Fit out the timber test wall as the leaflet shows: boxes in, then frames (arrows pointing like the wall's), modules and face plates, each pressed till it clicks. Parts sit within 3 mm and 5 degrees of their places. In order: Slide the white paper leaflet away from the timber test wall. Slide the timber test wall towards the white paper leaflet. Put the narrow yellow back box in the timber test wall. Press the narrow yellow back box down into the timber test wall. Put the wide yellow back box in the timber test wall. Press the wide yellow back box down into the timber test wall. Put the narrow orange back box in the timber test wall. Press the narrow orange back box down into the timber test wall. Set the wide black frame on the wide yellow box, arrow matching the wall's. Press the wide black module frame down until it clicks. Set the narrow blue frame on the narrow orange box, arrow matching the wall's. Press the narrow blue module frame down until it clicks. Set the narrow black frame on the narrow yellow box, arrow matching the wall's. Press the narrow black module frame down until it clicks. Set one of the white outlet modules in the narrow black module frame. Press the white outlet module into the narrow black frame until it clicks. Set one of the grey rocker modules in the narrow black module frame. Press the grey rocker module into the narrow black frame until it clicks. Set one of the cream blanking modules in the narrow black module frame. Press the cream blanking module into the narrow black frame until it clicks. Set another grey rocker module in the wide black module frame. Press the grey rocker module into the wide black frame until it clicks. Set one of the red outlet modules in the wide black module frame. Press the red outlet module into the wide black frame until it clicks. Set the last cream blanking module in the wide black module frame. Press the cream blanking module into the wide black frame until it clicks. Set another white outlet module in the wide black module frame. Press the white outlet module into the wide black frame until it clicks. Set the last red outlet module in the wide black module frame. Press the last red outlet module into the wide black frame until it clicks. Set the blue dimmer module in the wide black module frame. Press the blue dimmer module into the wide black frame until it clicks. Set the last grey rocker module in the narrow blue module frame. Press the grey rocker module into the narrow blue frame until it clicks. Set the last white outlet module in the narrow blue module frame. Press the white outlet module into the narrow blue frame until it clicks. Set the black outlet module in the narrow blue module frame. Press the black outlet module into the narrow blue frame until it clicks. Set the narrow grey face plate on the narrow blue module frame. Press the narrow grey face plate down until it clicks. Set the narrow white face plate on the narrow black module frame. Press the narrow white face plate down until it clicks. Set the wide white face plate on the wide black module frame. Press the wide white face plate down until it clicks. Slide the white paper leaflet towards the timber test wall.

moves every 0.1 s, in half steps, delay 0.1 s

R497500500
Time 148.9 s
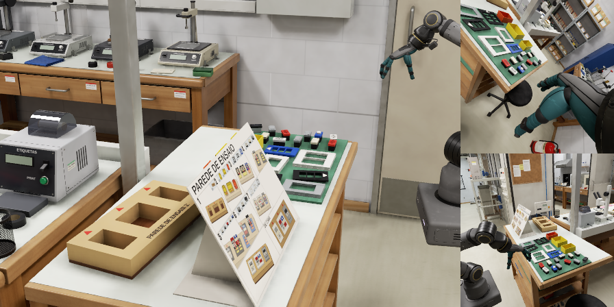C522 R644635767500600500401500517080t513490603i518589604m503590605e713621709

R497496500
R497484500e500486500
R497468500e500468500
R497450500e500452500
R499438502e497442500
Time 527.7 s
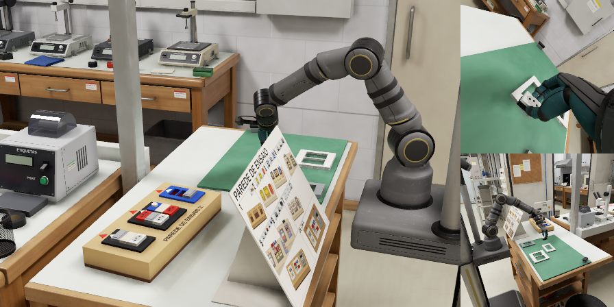C522 R521672684499600500509500600019t513524604i517556605m503556605e584586629

R388484385499408502500
R386484384499408502500
R383484384499410502500
R383484381499414502500
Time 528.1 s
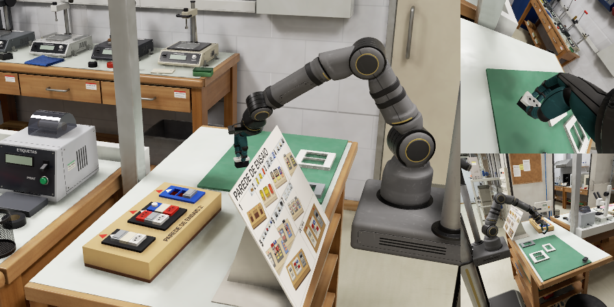C522 R505670668499600499465501594019t513524604i517556605m503556605e584586627

R381484380499418502500
R381484380499422502500
R380484381497428500500
R382488383496436502500
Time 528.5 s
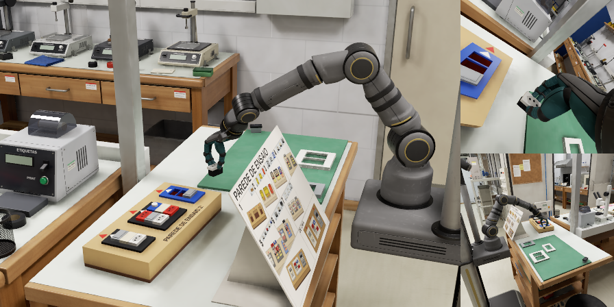C522 R485667648500600499427501568019t513524604i517556605m503556605e580589626

R394494395496448502500
R413504413497460503500
R440516443499476502500
R466526469499486502500
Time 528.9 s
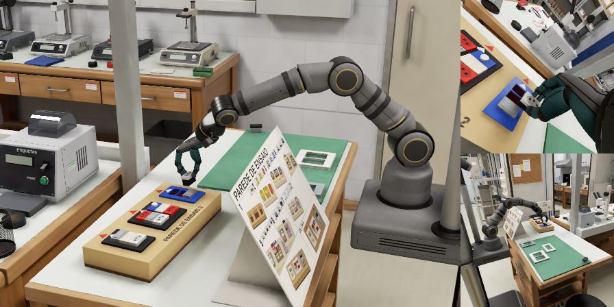C522 R468667631500600498410501544019t513524604i517556605m503556605e570597627

R485526487
R495520496
hold
R500504503
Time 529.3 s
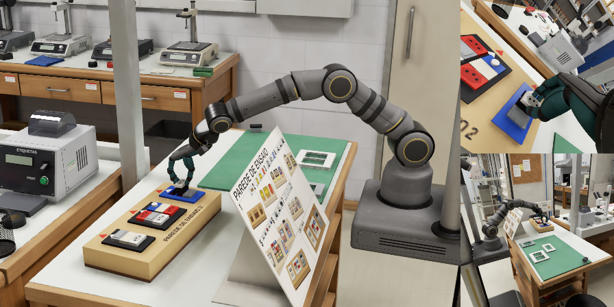C522 R465670628500600497409501540019t513524604i517556605m503556605e566602626

hold
R500500503
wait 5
R502500504
hold
hold
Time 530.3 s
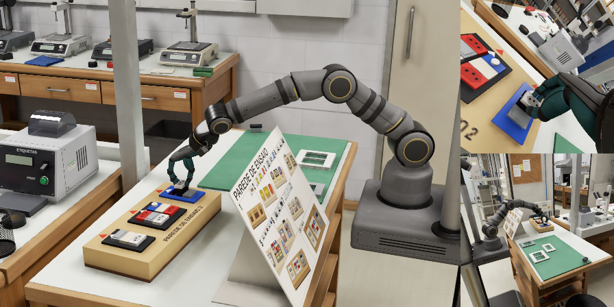C522 R465671628500600497409501541019t513524604i517556605m503556605e566602626

R502498501
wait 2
R502498501502504504500
R502498501504506508500
hold
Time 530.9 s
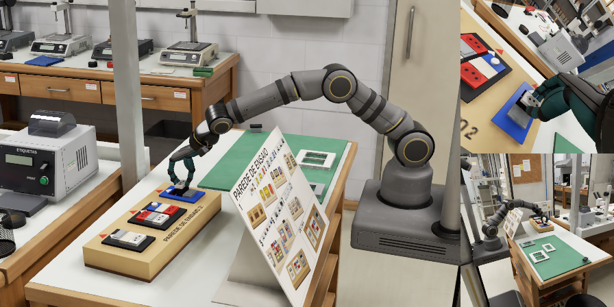C522 R465671628499600498409500541019t513524604i517556605m503556605e566601625

hold
R502500501502502501500
R500504500
R500506500
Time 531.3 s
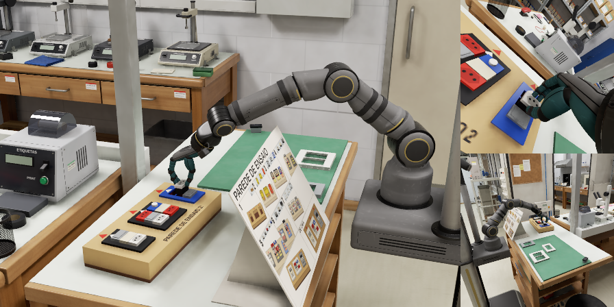C522 R465671628496600499410497543019t513524604i517556605m503556605e567601624

R500508500
R500508503
R502508501
R500508503
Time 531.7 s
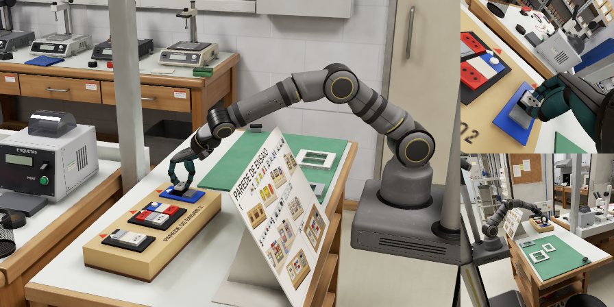C522 R465672628496600499410497543019t513524604i517556605m503556605e566601624

R502506501
R500504503
hold
hold
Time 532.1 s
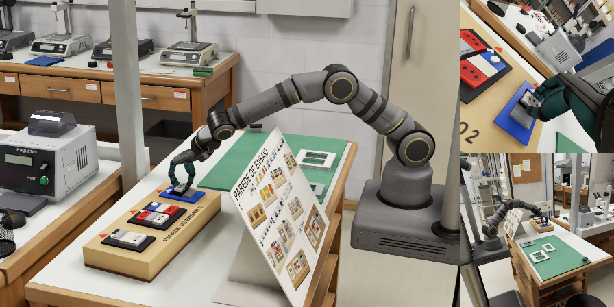C522 R465673628496600499410497543019t512524603i517556605m503556605e566602624

Rt500508499i500493498
Rt500506499i500495499m500498500
Rt500502500i500498500m500499500
R502498501t500500499i500501500m500501500
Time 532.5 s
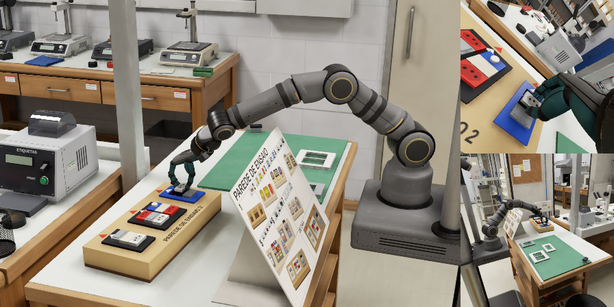C522 R465673628496600499410497543019t512524604i518555605m503556605e566602624

Rt500499500i500502500m500502500
Rt500498500i500502500m500502500
Rt500498500i500502500m500503500
Ri500502500m500502500
Rt500498500i500502500
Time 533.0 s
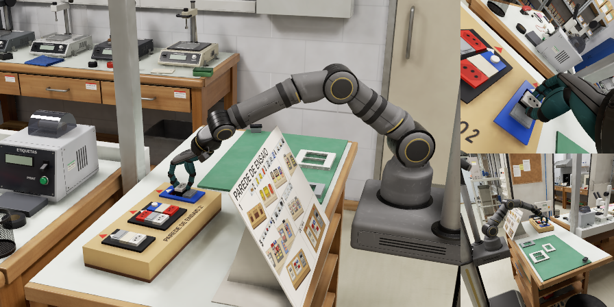C522 R466673628496600499410497543025t512521604i518558605m503559605e566601624

Rt501498500
Rt501498501i500501500
Rt500498501
R500494503
R500484503t500499500
R500478503
R502480501
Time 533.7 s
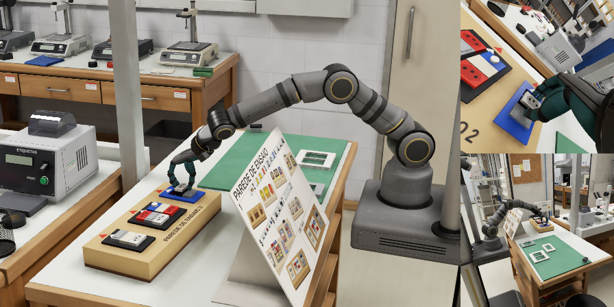C522 R466673628496600499410497543029t512518605i518560605m503560605e566601624

R500486500t500507500i500494500m500495500
R500490500t500512500i500488500m500489500
Rt500510500i500490500m500491500
Rt501512497i500492498m501496499
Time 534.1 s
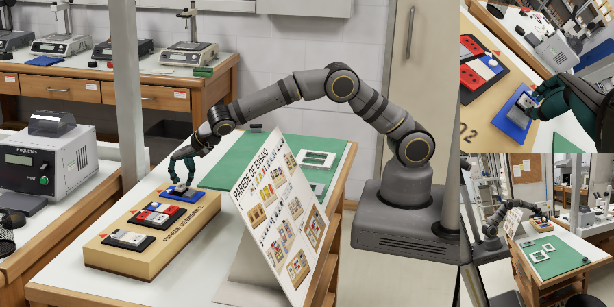C522 R465670628496600499410497543015t512526605i518553606m503553605e567600624

Rt500501500i500497500m500498500
Rt501505499i500496499m500498500
Rt502519492i499486494m500492497
Rt500500501i500499500m500499500
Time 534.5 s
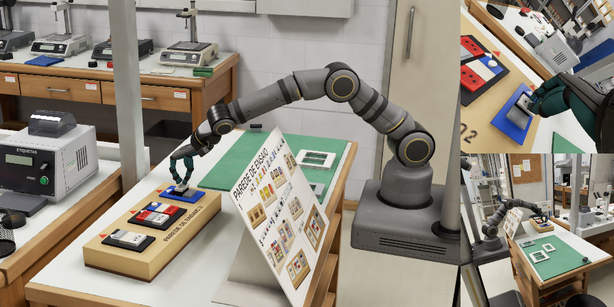C522 R465670628496600499410497543002t513533604i518546605m503549605e567600624

Rt501510495i500493497m500496498
Rt500494502i500503501m500502501
R500502503i500503501m500501501
R500508503500498497500
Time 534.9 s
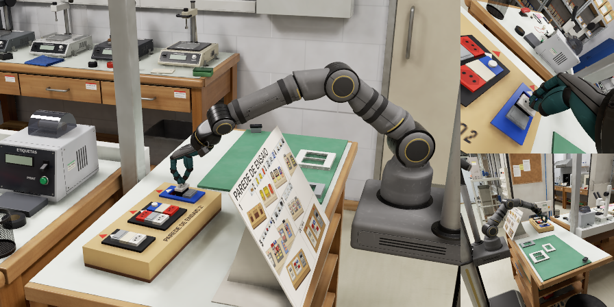C522 R465670628496600499410497543000t513536602i518544604m503546603e567600624

R499516502499496494500
R500524500501496493500
R500528500
R502532501
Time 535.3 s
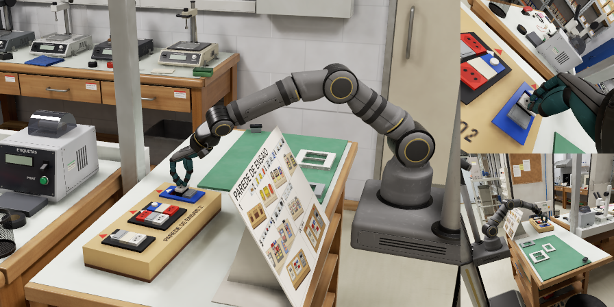C522 R465671628498600499409499542003t513531604i518547605m503547605e566602625

R500532503
R500530503m500501501
R500532503
R502528501i500501501
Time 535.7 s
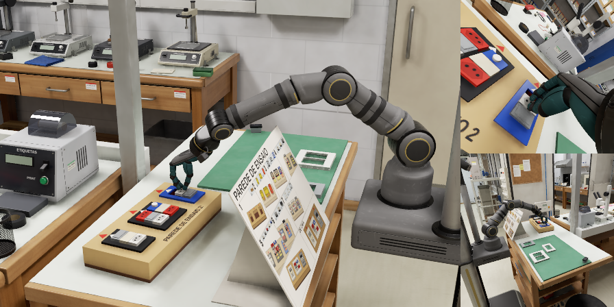C522 R465675628499600500409499542003t512531604i518547605m503548605e565603624

hold
hold
R502528501501500496500
hold
Rt500499501
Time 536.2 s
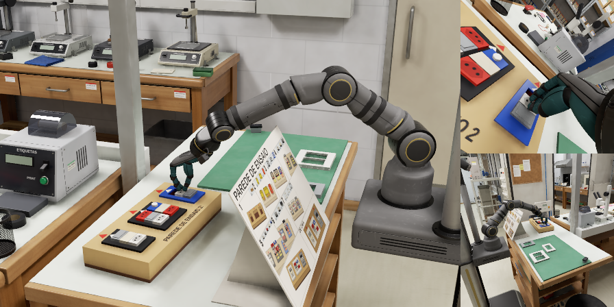C522 R465675628498600500409499541003t512531604i518547605m503548605e565603624

hold
R502526501t501497501i501505500m501503501
R500520503t501496501
R500508503t501495501i501505500m500503501
R499494502t500488501i500510500m500509501
R499478502t500480500i500517499m500517500
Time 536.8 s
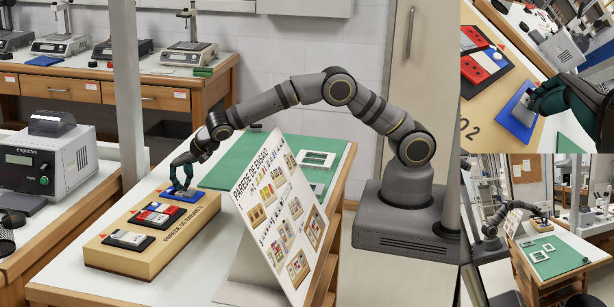C522 R466675628500600500409500541004t513532604i518550605m504549605e565603625

R500468500t500477500i500518499m500520500e508492509
R502464501t500479499i500507500m500512499
R502474501t500495500i499500501m500502500
R500486503t499503500i499497501m500497500
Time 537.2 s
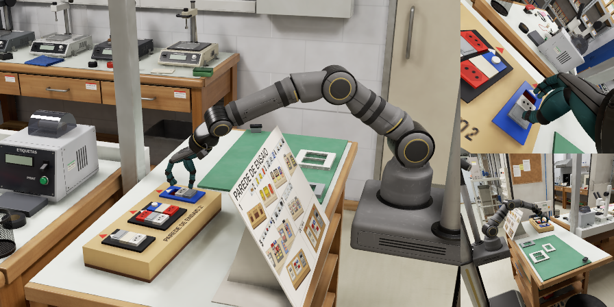C522 R465671628500600500409500541044t513511604i518567604m504567605e566602626

Rt499506500
hold
Ri500499500
hold
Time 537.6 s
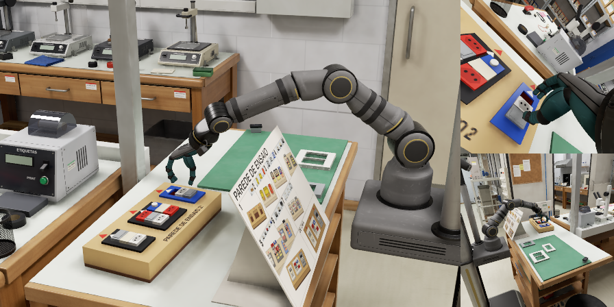C522 R465669628500600500409500541037t512514604i517564605m504564605e566602626

B500496500
B500486500
B500470501
B500455502
B500444502
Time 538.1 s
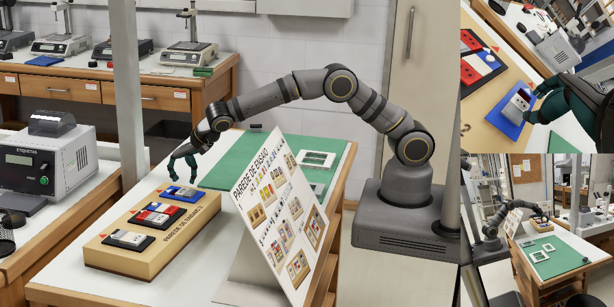C522 R468669634500600500409500541037t512514604i517564605m504564605e569602635

B500439502
B500438502
B500443502
B500452501
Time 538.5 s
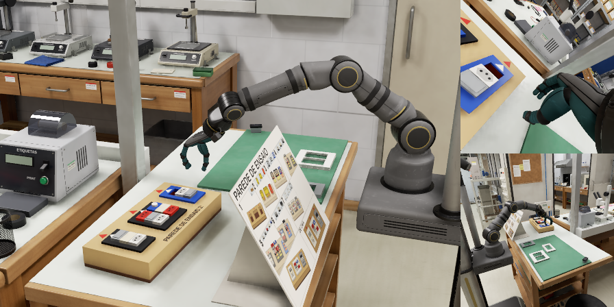C522 R476669657500600500409500541037t512514604i517564605m504564605e577602657

B500466501
B500482500
hold
hold
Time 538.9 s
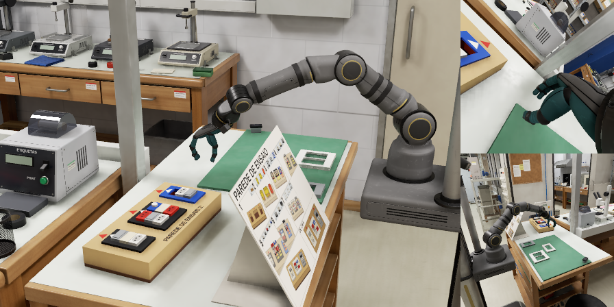C522 R480669668500600500409500541037t512514604i517564605m504564605e580602666

hold
hold
R509500523500504500500
R517502545500508500500
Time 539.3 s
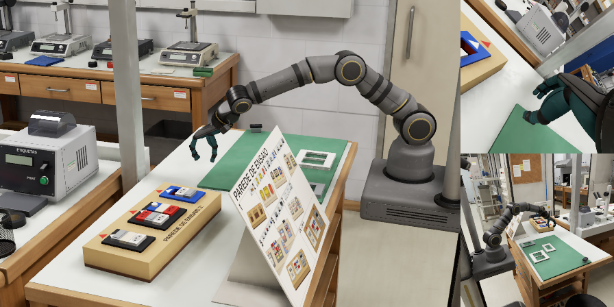C522 R479669667500600500409500541037t512514604i517564605m504564605e580602666

R531506585500514500500
R542508617500522500500
R550510641500530500500
R555510654500536500500
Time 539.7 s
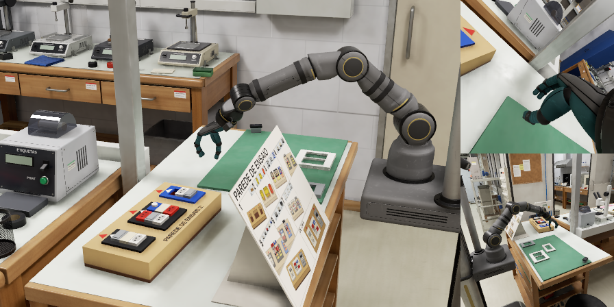C522 R483670678500600500411500546037t512514604i517564605m504564605e582599669

R557510658500542500500
R559512659500544500500
R557512661500548500500
R559512662500550500500
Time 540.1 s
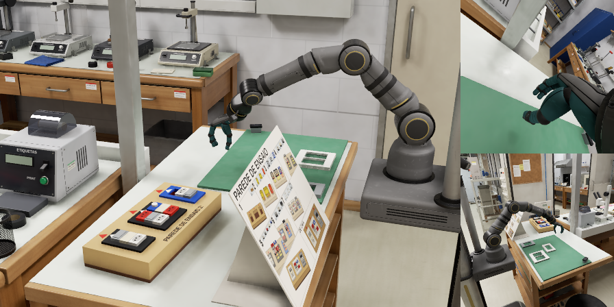C522 R493672705500600500426500567037t512514604i517564605m504564605e586596675

R559512662500552500500
R557512661500552500500
R557512661500552500500
R557512661501552498500
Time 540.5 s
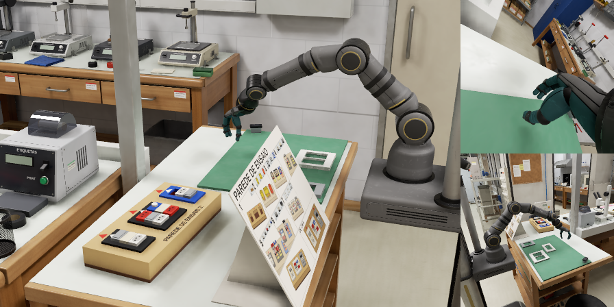C522 R502674728500600499445500583037t512514604i517564605m504564605e586597679

R557512661500550500500
R559512659501546498500
R559512659502542501500
R557510655502538501500
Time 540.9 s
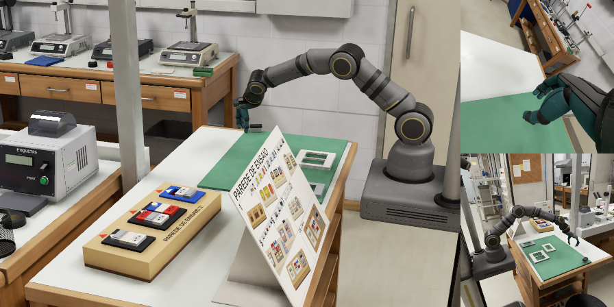C522 R512676757500600499473501596037t512514604i517564605m504564605e583606691

R549510639502532501500
R542510617500524500500
R531508585501516498500
R523508557502510501500
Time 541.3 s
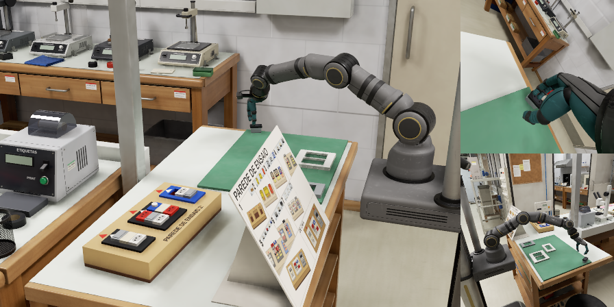C522 R521678779500600499490501600037t512514604i517564605m504564605e582616702

R513506534502506501500
R508504522
hold
hold
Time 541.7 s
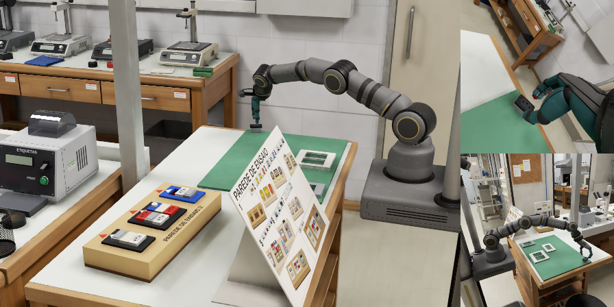C522 R523679785500600500494500600037t512514604i517564605m504564605e583619704

hold
hold
R498508499501502498500
R498516499
R498528499
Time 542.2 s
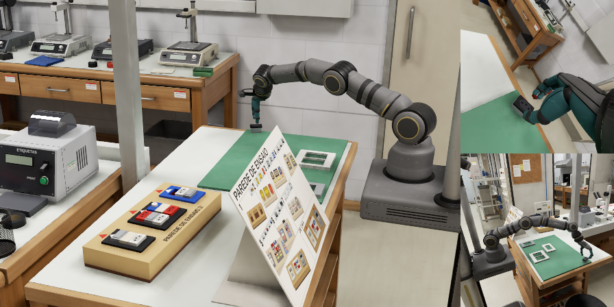C522 R523680785500600500494500600037t512514604i517564605m504564605e583620704

R498532499500502500500
R498530499
R500524500t500502500i500497500m500497500
R500516500t500507500i500492500m500492500
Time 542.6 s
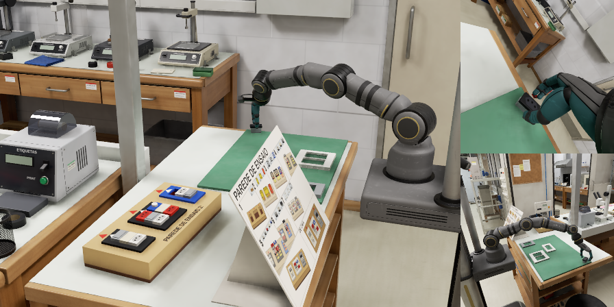C522 R523685785500600500495500600036t512515604i517563605m504564605e581623705

Rt500506500i500494500m500494500
Rm500499500
Rt500500501i500498500m500498500
Rt500503500i500496500m500495500
Rt500504500
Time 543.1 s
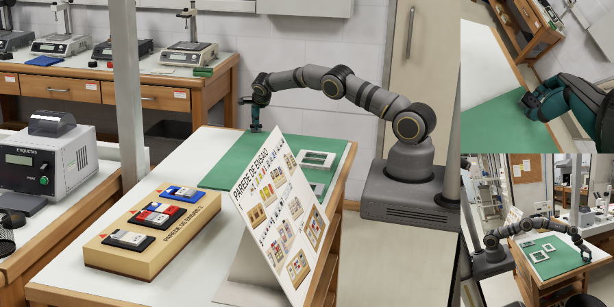C522 R523686785500600500495500600025t513520604i517557605m504559605e581623705

Rt500505500
Rt500502500m499500500
Rt501506498i500496498m500499499
Rt501510497i500493498m500497499
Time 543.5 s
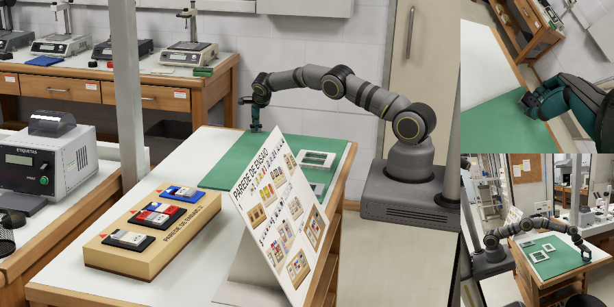C522 R523686785500600500495500600020t513522605i517554605m503555605e581623705

R500492500t501511497i500493498
R500480500i500493498m500496499
R500458500i500492498
R500438500
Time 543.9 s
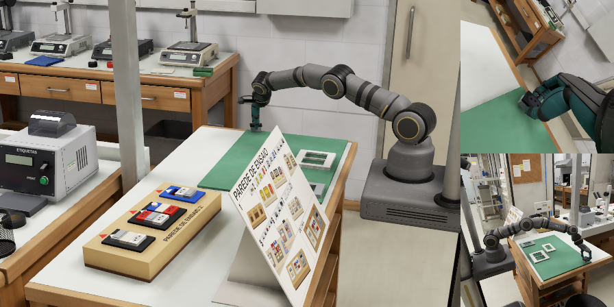C522 R523685785500600500495500600019t513523604i518554605m504554605e581623705

R500422500
R501416498
R503424500
R503438500
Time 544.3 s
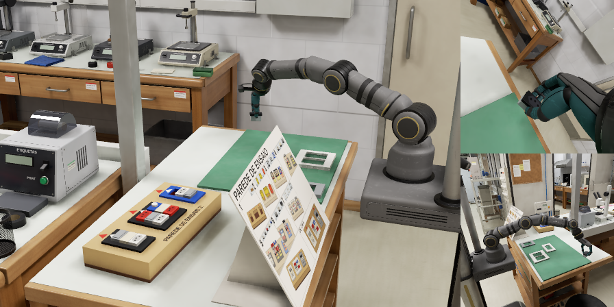C522 R523673785500600500495500600019t513522604i518553605m504554605e583619704

R502462501
hold
hold
R500498500
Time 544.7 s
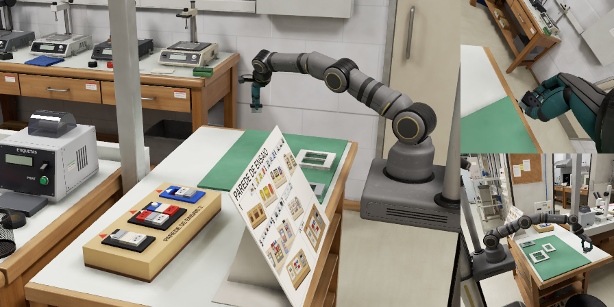C522 R523666785500600500495500600019t513522604i518553605m504554605e584618704

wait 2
B500502500
B500509500
B500520499
B500532499
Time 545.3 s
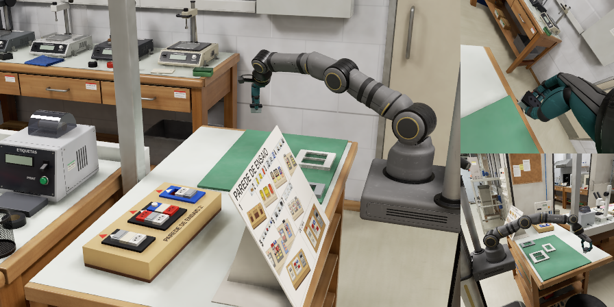C522 R522667782500600500495500600019t513522604i518553605m504554605e583618701

B499543499
B499552499
B499559498
B499565498
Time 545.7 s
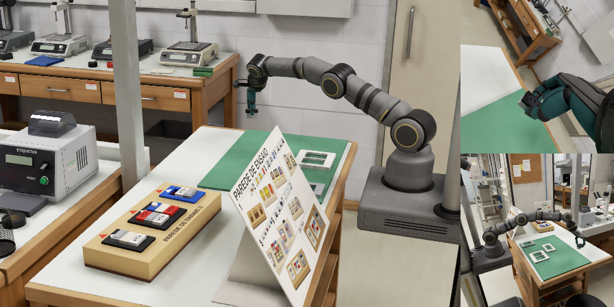C522 R516666764500600500496500600019t513522604i518553605m504554605e577618683

B499571498
B499574498
B499575498
B499574498
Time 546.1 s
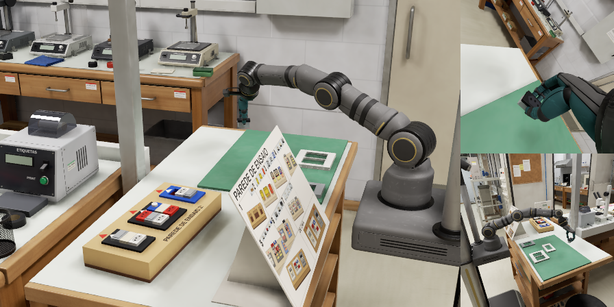C522 R508666737500600500496500600019t513522604i518553605m504554605e568618656

B499571498
B499567498
B499560499
B500553499
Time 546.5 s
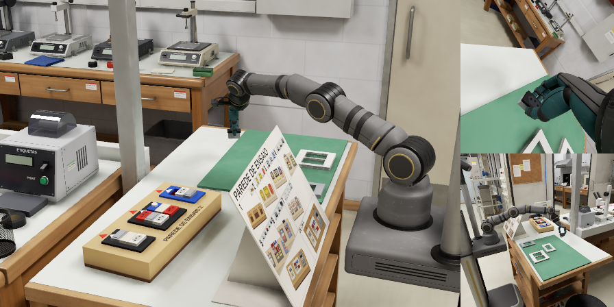C522 R501666715500600500497500600019t513522604i518553605m504554605e562618637

B500544499
B500534499
B499522499
B500511500
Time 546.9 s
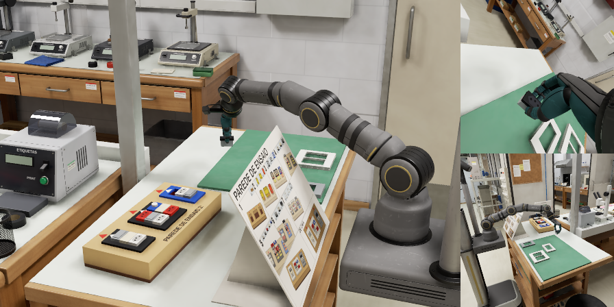C522 R496666699500600500497500600019t513522604i518553605m504554605e555618618

hold
hold
hold
hold
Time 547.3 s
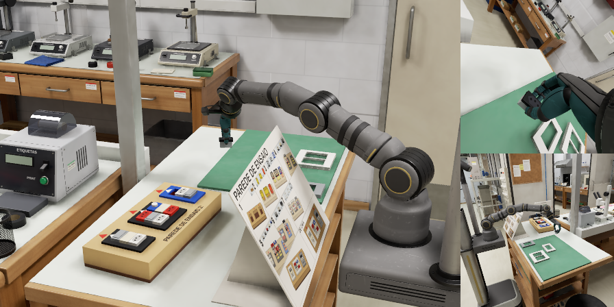C522 R495667699500600500497500600019t513522604i518553605m504554605e555618617

R492498481500494500500
R480500461500488500500
R463498426500474500500
R449498399501462498500
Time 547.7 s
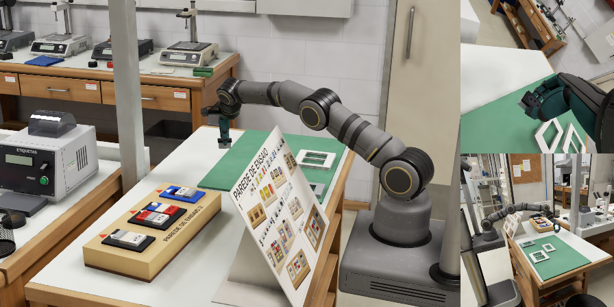C522 R494667695500600500493500600019t513522604i518553605m504554605e555616616

R436498376501446498500
R431498363501436498500
R429498356501426498500
R427498355500422497500
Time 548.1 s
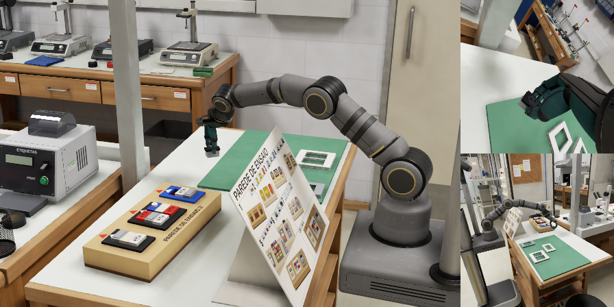C522 R483666676501600501465499594019t513522604i518553605m504554605e556605606

R427498355501420498500
R427498355501420498500
R427498358500426500500
R431500363500434500500
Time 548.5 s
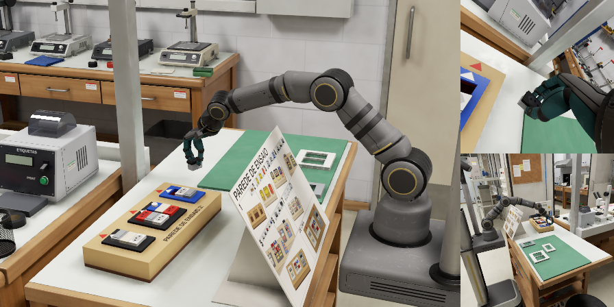C522 R471666653501600503428499569019t513522604i518553605m504554605e559599601

R440502381500448500500
R452506404500462500500
R467514437500478500500
R481520464499488502500
